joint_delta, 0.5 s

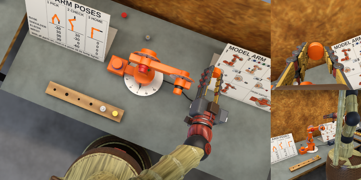R joints 39 -26 53 106 113 43 -113, 584 -229 443, 95 3 -31, -9 -93 -35, 37. Torso joints 269. Base. Camera 281 -49 1417, 16 6 -99, 36 -93 0

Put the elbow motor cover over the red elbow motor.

R501504500497499500501490 B453598499
